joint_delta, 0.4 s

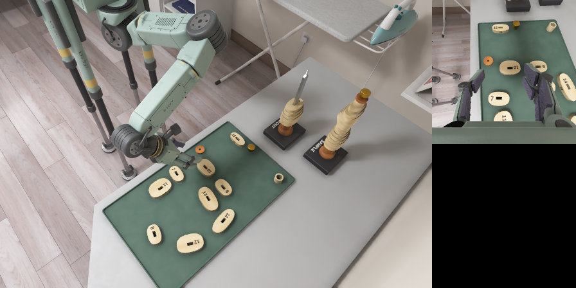R joints -22 111 106 110 86 108 -167, 662 -82 121, 12 64 -76, 99 -12 5, 76. Torso joints 607. Base. Camera 1085 -377 937, -40 40 -83, 67 74 4

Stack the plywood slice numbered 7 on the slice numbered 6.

R592483563477486460447500 T499 B500500500
